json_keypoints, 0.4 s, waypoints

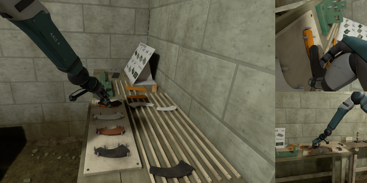R 527 -417 60, -2 -58 -81, 100 -5 1, 18, tips 15 25 124, 16 70 125, 7 46 63. Base. Camera -206 -396 425, 90 -20 -38, -19 -98 5
{"arm": {"points": [529.1, -346.8, 157.8, 507.8, -415.8, 60.1, 545.3, -417.7, 60.5], "thumb": [15.4, 25.3, 124.1], "index": [16.4, 70.1, 125.3], "middle": [6.5, 45.5, 62.6]}, "base": [0.0, 0.0, 0.000]}

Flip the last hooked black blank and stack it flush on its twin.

{"arm": {"points": [528.7, -347.2, 158.0, 514.8, -416.6, 60.4, 537.3, -417.8, 60.7], "thumb": [19.4, 53.3, 115.1], "index": [19.5, 41.9, 115.2], "middle": [6.6, 45.6, 62.6]}, "base": [-17.3, 0.0, 0.001]}
